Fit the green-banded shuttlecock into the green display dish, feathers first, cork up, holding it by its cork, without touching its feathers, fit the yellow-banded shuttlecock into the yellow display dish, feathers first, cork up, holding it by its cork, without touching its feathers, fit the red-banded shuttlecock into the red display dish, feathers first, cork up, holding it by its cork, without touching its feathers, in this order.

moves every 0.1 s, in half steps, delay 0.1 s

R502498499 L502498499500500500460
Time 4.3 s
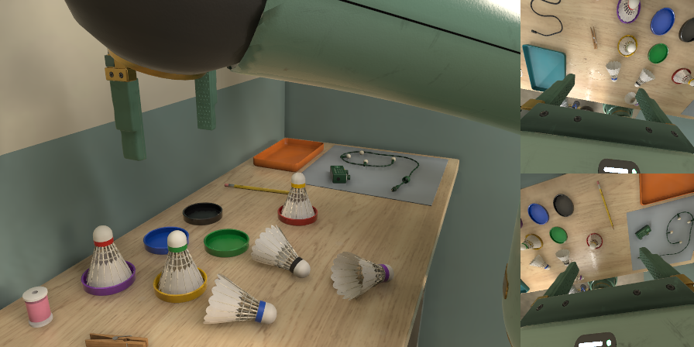C521 R513526457501600500545500589110e579485483 L474534361501600500545500589110e490494293

R502494506501500502500 L500506506500500500460
R501488515501500504500 L495518517501500502460
R498478530503500508500 L491536533502500506482
R498466548507500512500 L485554548505500509500
R497458556508502516500 L483570559507500512500
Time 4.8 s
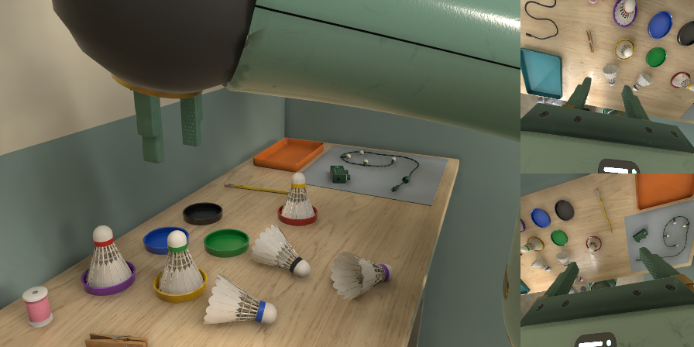C521 R513522461497600501545500589110e580484483 L472539366498600500545500589056e489496295

R498454560509502518500 L481580564507500514500
R499462549508500516500 L482584562510502516500
R500472536506500511500 L484584555509502514500
R500484519 L488570538507500512500
L495552521
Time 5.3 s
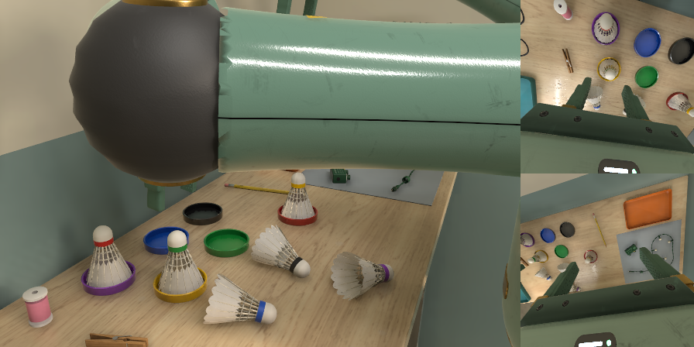C521 R512513474485599507546500589110e587484486 L468560381487599506545500589056e485510305

L499530509504500505500
L501514502
hold
hold
hold
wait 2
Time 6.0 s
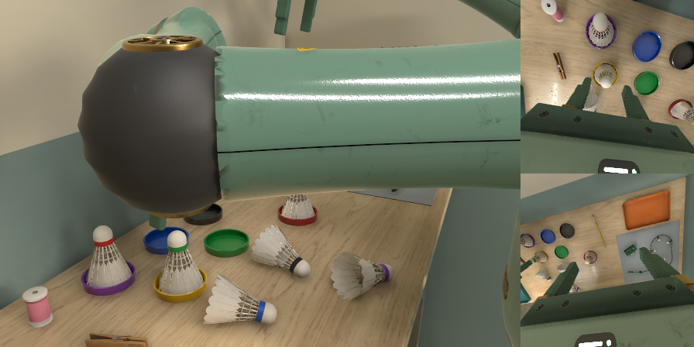C521 R512513474485599508546500589110e587483486 L467566383484598508545500589056e485515307

L501498497
R501498497
hold
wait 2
L502510499
L503522501
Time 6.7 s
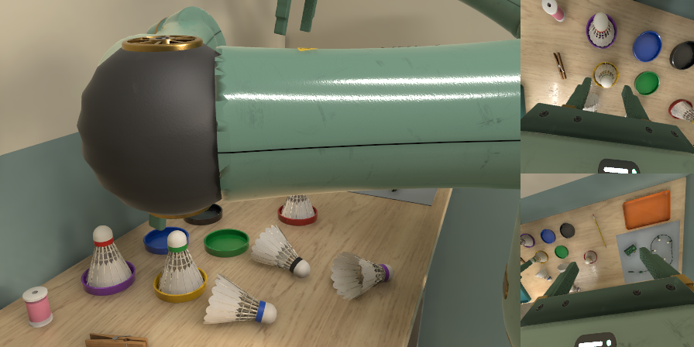C521 R512513474485599508546500589110e587483486 L467566383484598508545500589056e485515306

L503536501
L500540500
L502536499
L502524499
L502512499
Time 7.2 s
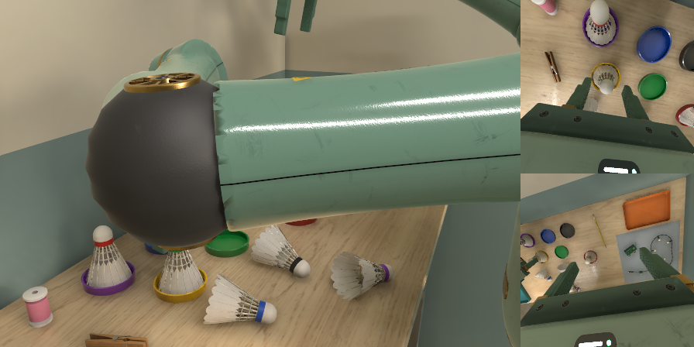C521 R512513474485599508546500589110e587483486 L467575383484598508545500589056e485520306

hold
hold
L500500500500500500465
hold
L502498499
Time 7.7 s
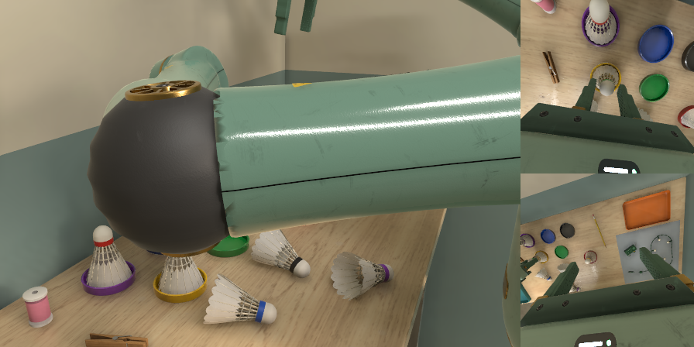C521 R512513474485599508546500589110e587483486 L467576383484598508545500589025e485521306

hold
hold
hold
L500484500
L500468500
L505448507
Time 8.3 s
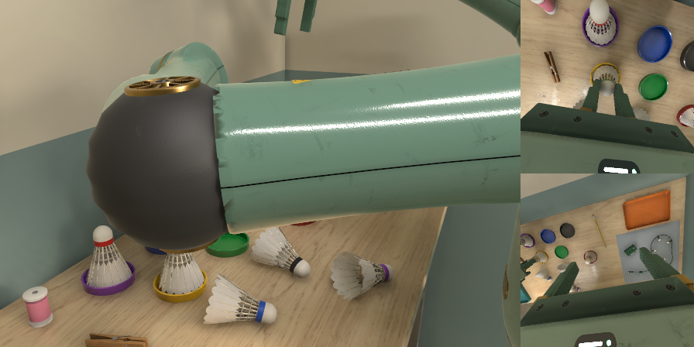C521 R512513474485599508546500589110e587483486 L467574383484598508545500589025e485520306

L511438519
L525444546
L537460572e500478570
R501498502 L545482588
L546500592
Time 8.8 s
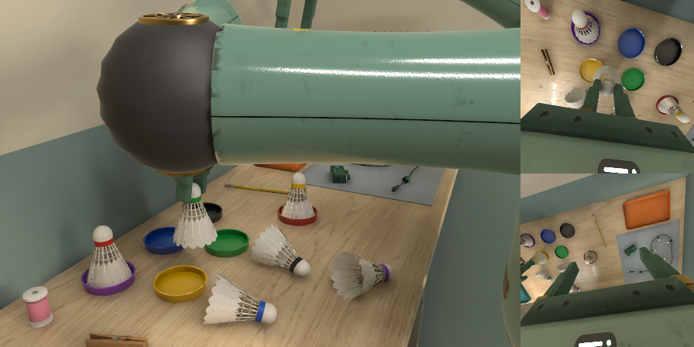C521 R512513474485599508546500589110e587483486 L473562394484598508545500589025e485512315

L541522583
L533538569
L521542541
L511536517
L503522503
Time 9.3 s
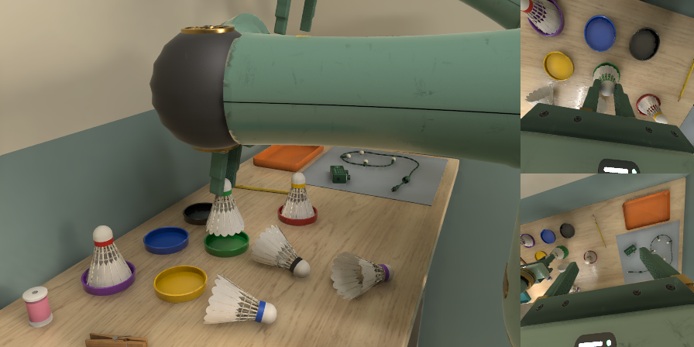C521 R512513474485599508546500589110e587483486 L481569411484598507545501589025e487515334

hold
hold
hold
L499504498
L499512498
L501518497
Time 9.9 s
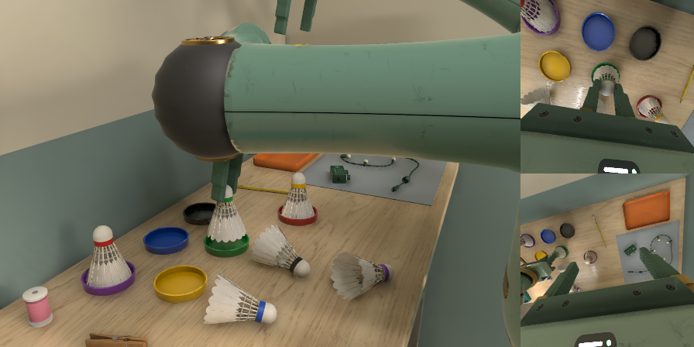C521 R512513474485599508546500589110e587483486 L481571411484598508545500589025e488517335

L501520497
L502516499
L500510500
hold
L502502499500500500531
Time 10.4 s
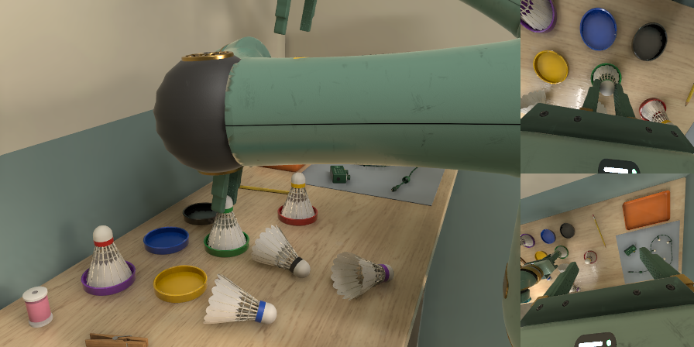C521 R512513474485599508546500589110e587483486 L481575411484598508545500589025e488519334

hold
hold
hold
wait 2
L501484497
L504470499
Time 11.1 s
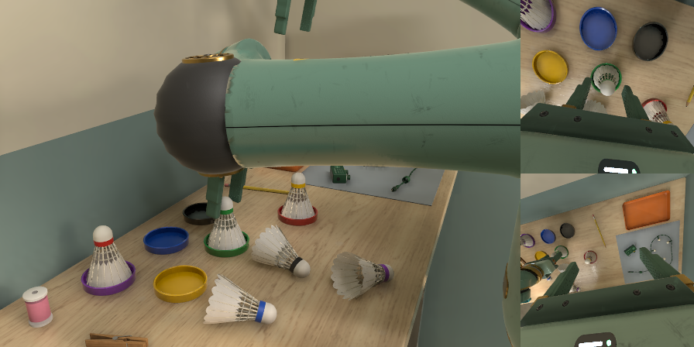C521 R512513474485599508546500589110e587483486 L481576411484598508545500589056e488520334

L509450501501502502500
L518438508501504502500
L537440527501508504500
L557452545505512507500
R502500499 L570466558505516509500
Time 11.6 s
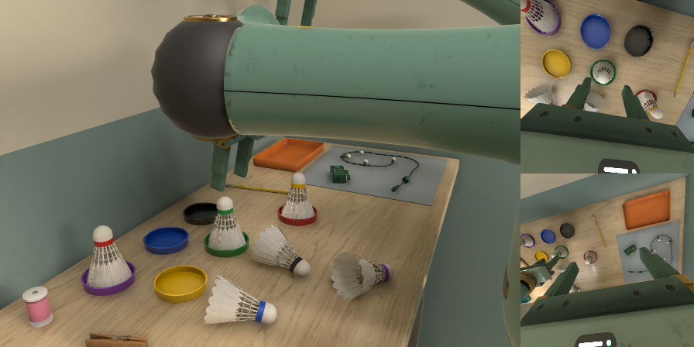C521 R512513474485599508546500589110e587483486 L485564414483598509548500588056e488512336

L574478563506518511500e523492558
L577488566508520510500
L576498564508520510500
L571510560507516508500
L559522551506512506500
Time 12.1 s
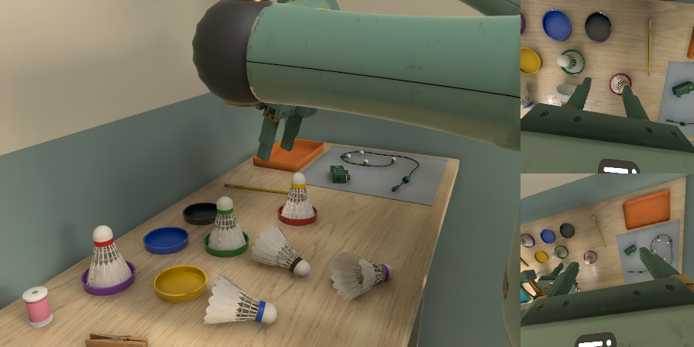C521 R512513474485599508546500589110e587483486 L504559430476596518561500579056e494509351

L538528535506508504500
L519526517503506503500
L508516505
hold
hold
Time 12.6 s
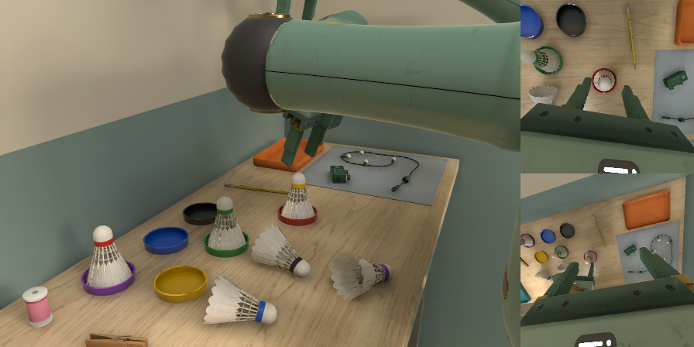C521 R512513474485599508546500589110e587483486 L513565438474594523567501574056e499513359

hold
L499512498
L497526499
L497538499
L500542500
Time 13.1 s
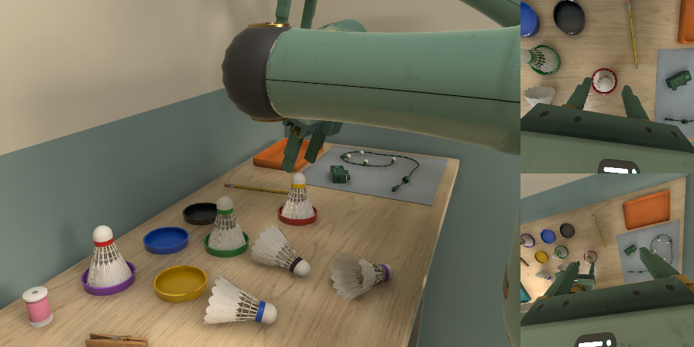C521 R512513474485599508546500589110e587483486 L513569438474594523567500574056e499515359

L502536499
L502526499
L499514498
hold
hold
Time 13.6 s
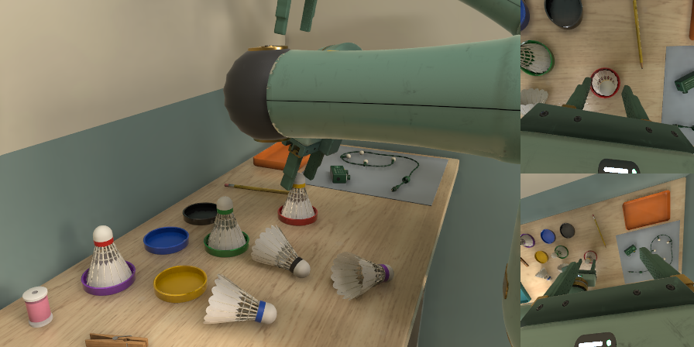C521 R512513474485599508546500589110e587483486 L512576438474594523567500574056e499520359

L502498499500500500466
hold
hold
hold
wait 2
L500482500
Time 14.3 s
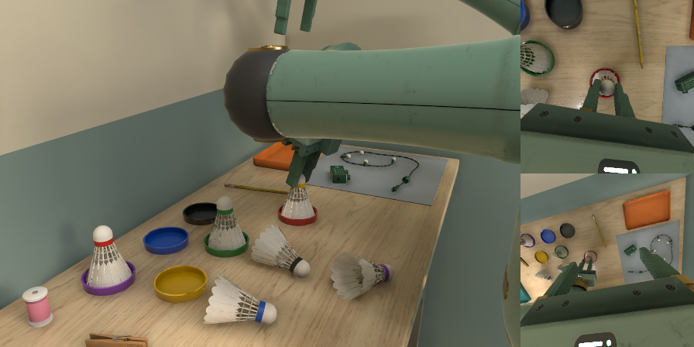C521 R512513474485599508546500589110e587483486 L512576438474594523567500574025e499520358

L500462500
L498434494
L491414486e491452486
L475406466
L459416447
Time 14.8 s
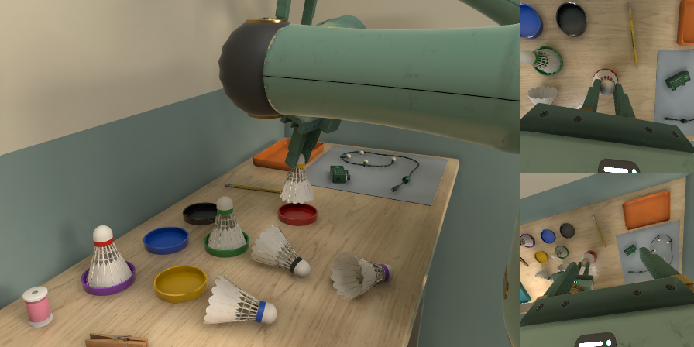C521 R512513474485599508546500589110e587483486 L511564437474594523567500574025e498513357

L442436429
L435454419
L430472413
L429484411
L427494410e473520403
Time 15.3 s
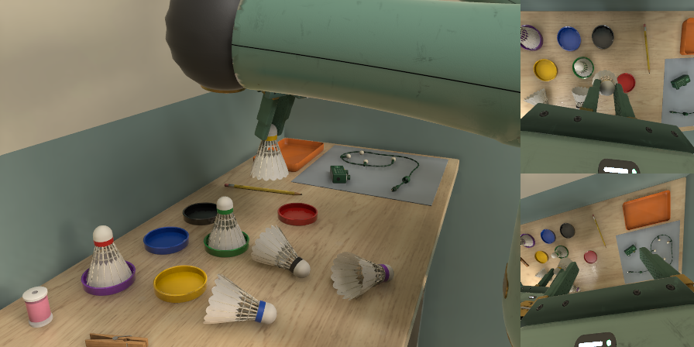C521 R512513474485599508546500589110e587483486 L497549419474594523567500574025e489504338

L427502410e480528405
L427514410e488528402
L427524411
L433540416
L441556426
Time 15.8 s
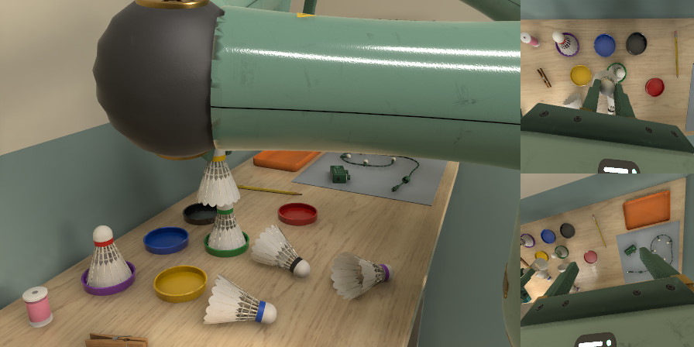C521 R512513474485599508546500589110e587483486 L478550396475594523567500574025e485510312

L454572442
L468580458
L484568478
L495548491
L499524498
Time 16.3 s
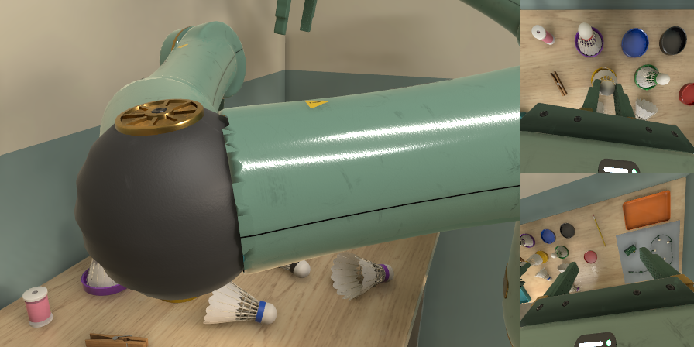C521 R512513474485599508546500589110e587483486 L468568383475594523567500574025e487523298

hold
hold
hold
L501504502
L501510502
L501516502
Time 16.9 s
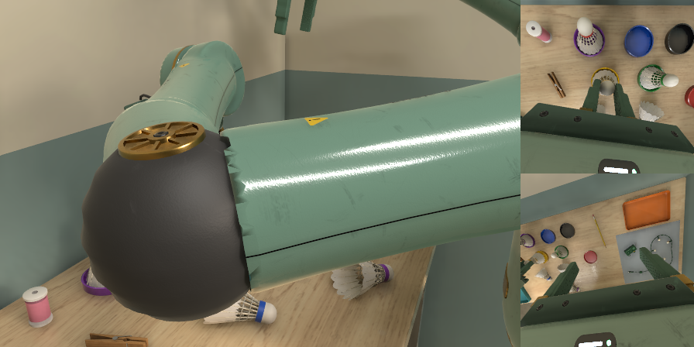C521 R512513474485599508546500589110e587483486 L467571383475594523567500574025e487525298

L500518500
L500516500
L502510499
hold
L502502499501500502531
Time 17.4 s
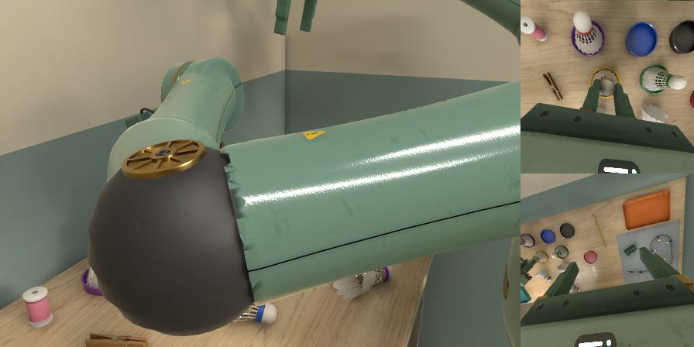C521 R512513474485599508546500589110e587483486 L467575383475594523567500574025e487527298

hold
hold
hold
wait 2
L502486499
L503470497
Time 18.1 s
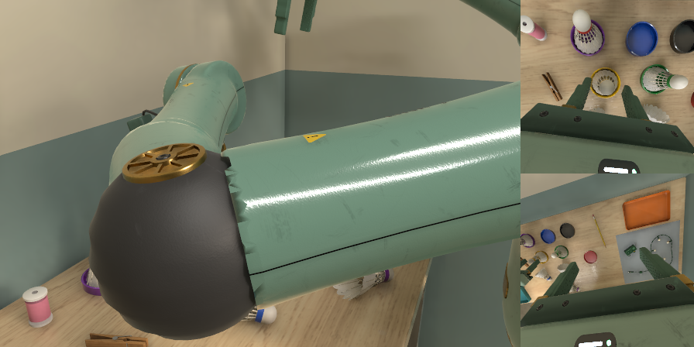C521 R512513474485599508546500589110e587483486 L467576383474594523567500574056e487527298

L502450495
L496438495
L470440500
L441452508
L421470516499500498500
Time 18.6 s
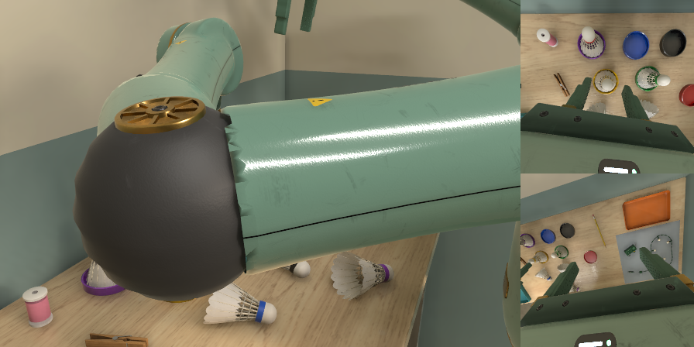C521 R512513474485599508546500589110e587483486 L465564382474594523567500574056e487521298

L411486518
L414504516
L426518514
L451528511
L474526505
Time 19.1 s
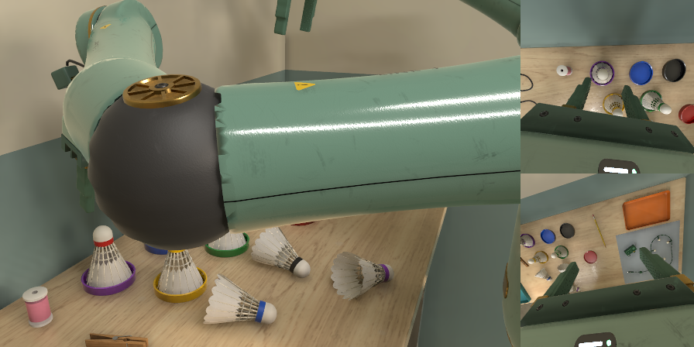C521 R512513474485599508546500589110e587483486 L444562386476594523567500574056e485521308

L492518501
hold
hold
hold
L501510502
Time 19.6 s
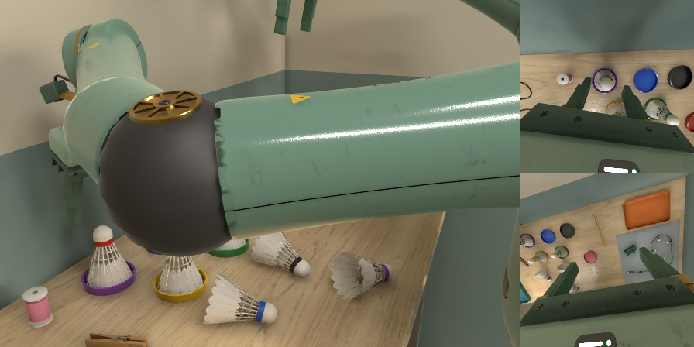C521 R512513474485599508546500589110e587483486 L441566387475594523567500574056e485523309

L501524502
L501536502
L501540502
L501534502
L502526499
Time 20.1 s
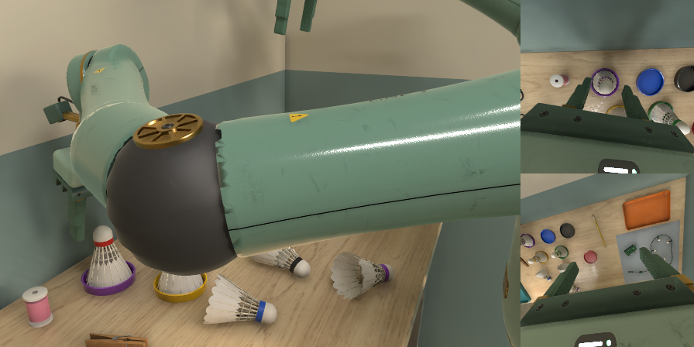C521 R512513474485599508546500589110e587483486 L440572388475594523567500574056e486526310

L502512499
hold
hold
L502498499500500500466
hold
hold
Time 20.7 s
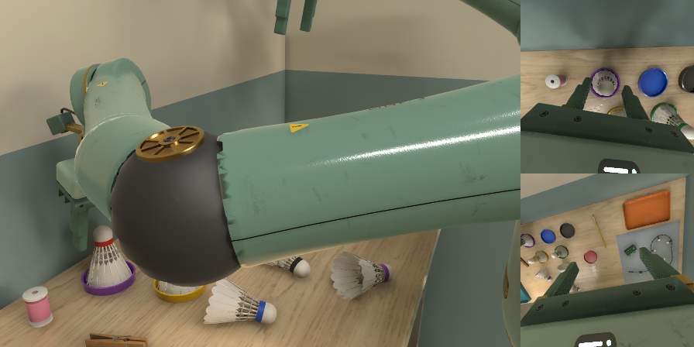C521 R512513474485599508546500589110e587483486 L441576388475594523567500574044e486528310

hold
hold
hold
L500484500
L500464500
L505438502
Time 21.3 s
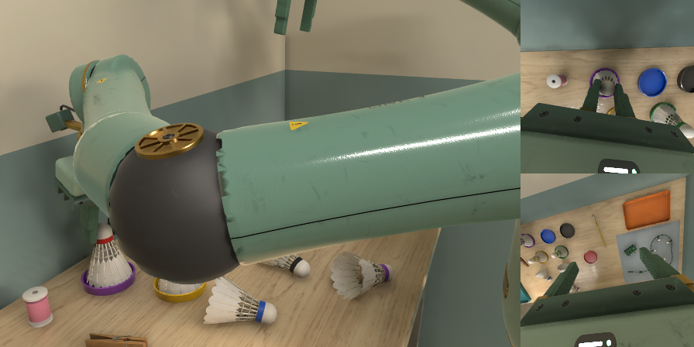C521 R512513474485599508546500589110e587483486 L441574388475594523567500574025e486528310

L513420506
L530414519
L548418534
L566434546
L577450553
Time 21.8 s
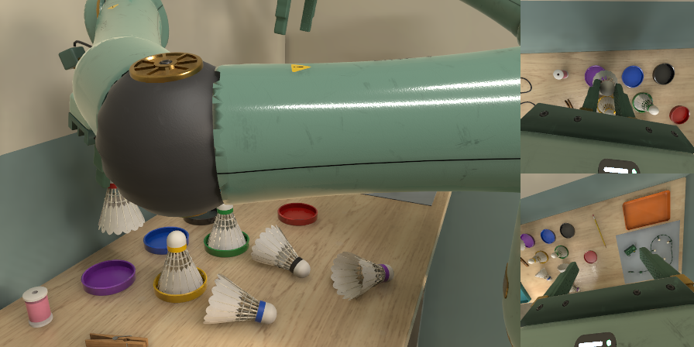C521 R512513474485599508546500589110e587483486 L448554393474594523567500574025e485518312

L585466559
L588474560
L588484562
L590490561
L590496561
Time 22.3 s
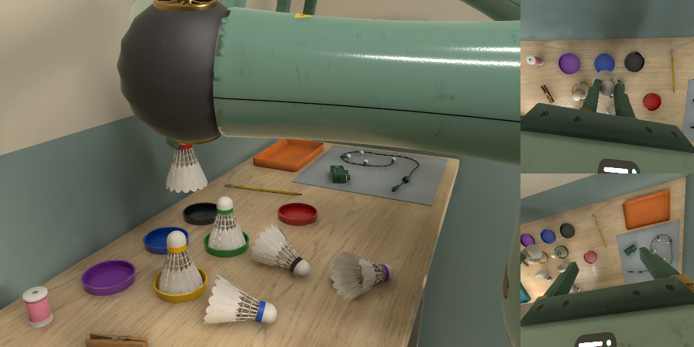C521 R512513474485599508546500589110e587483486 L470547408474594522567501574025e485510323

L590500561
L590504561
L588510560
L588518560
L585526559
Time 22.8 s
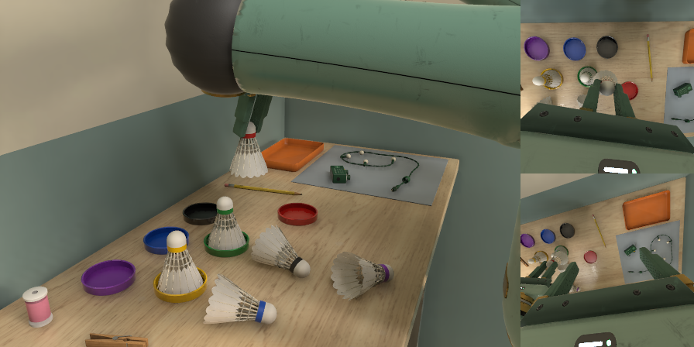C521 R512513474485599508546500589110e587483486 L493549424474594522567501574025e490505340

L582540555e530522566
L573554550
L557568539
L539572526
L521562511
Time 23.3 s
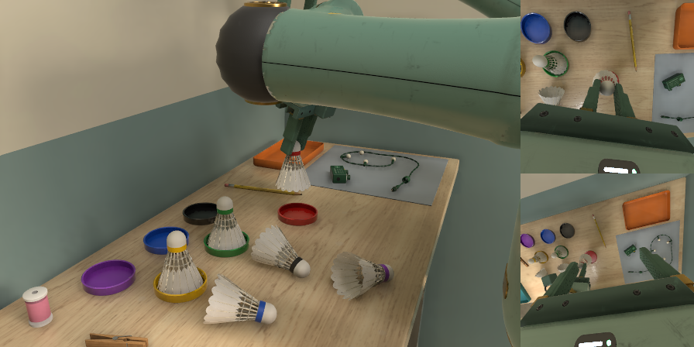C521 R512513474485599508546500589110e587483486 L511562437474594522567501574025e498510357

L508544504
L502522499
hold
hold
hold
L499506496
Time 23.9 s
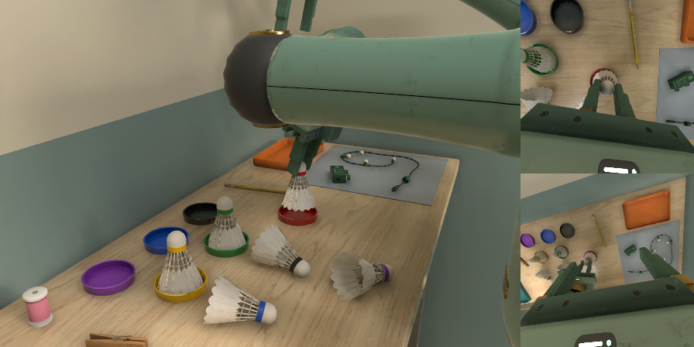C521 R512513474485599508546500589110e587483486 L513570438474594523567500574025e499517359

L496514495
L499520496
L501520497
L502516499
L500510500
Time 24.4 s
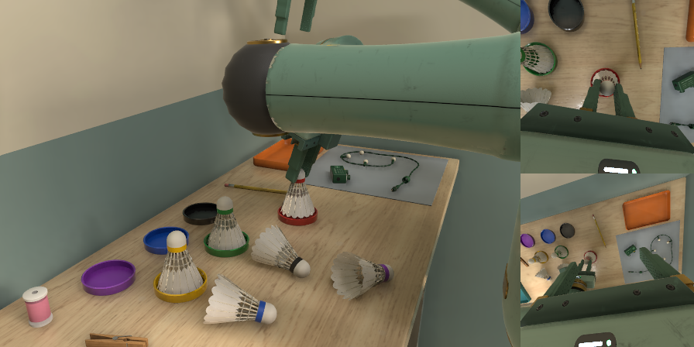C521 R512513474485599508546500589110e587483486 L512574438474594523567500574025e499519358

hold
L502502499500500500531
hold
hold
hold
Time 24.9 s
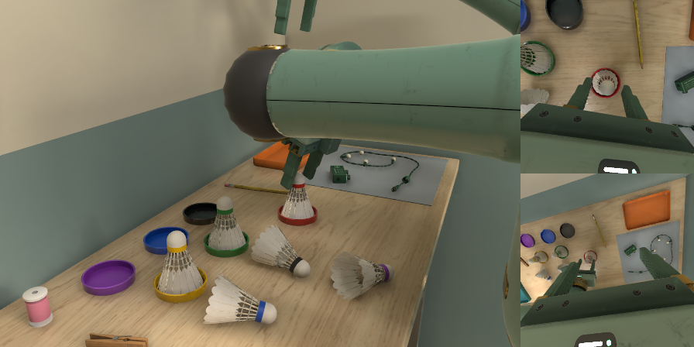C521 R512513474485599508546500589110e587483486 L512576438474594523567500574054e499520358

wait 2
L501486497
L504470494
L507448491
L509432484
L508420469
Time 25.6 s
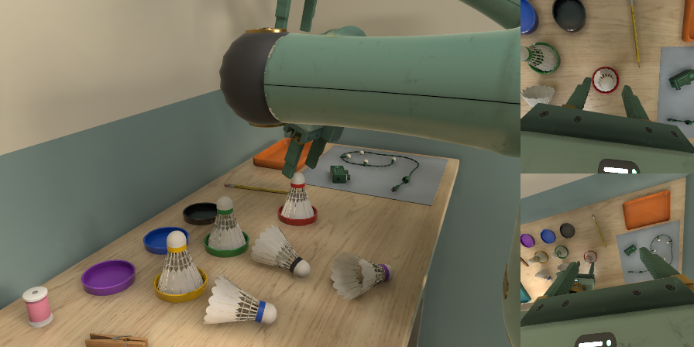C521 R512513474485599508546500589110e587483486 L513568437474594523567500574056e498516358

L506418453500500500500
L503422439
L501428434
L501436434e483452449
L501444438e487462452
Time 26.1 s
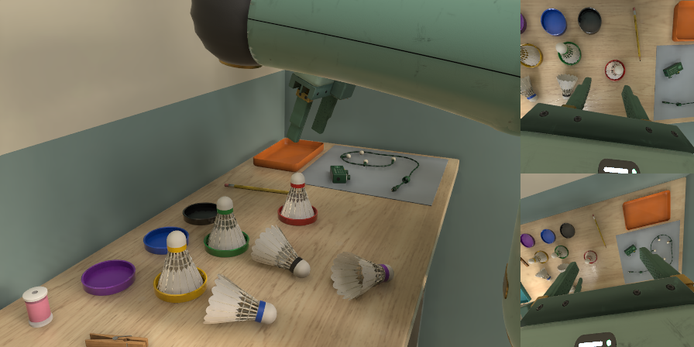C521 R512513474485599508546500589110e587483486 L514548423474594523567500574056e494500348

L500460453
L499474468
L501488485
hold
hold
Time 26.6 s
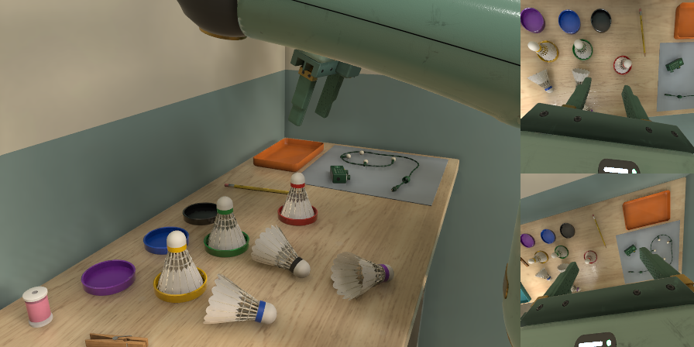C521 R512513474485599508546500589110e587483486 L514541414475594523567500574056e492494339

hold
L501498497
hold
hold
hold
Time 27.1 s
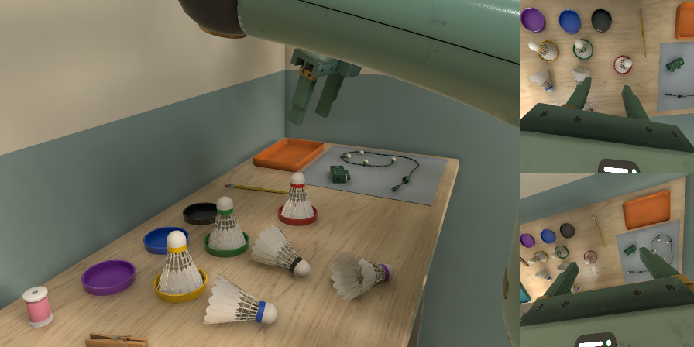C521 R512513474485599508546500589110e587483486 L514541414475594523567500574056e492494339

hold
hold
hold
hold
hold
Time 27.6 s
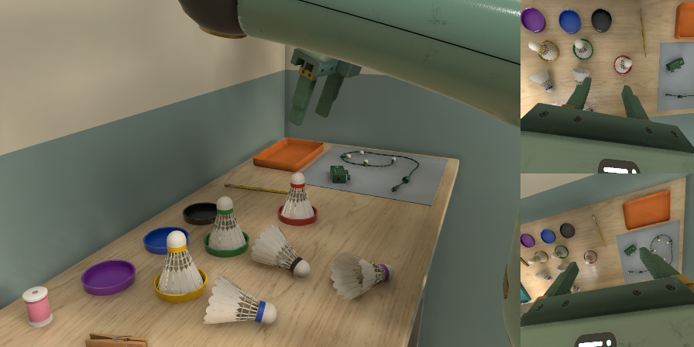C521 R512513474485599508546500589110e587483486 L514541414475594523567500574056e492494339

done
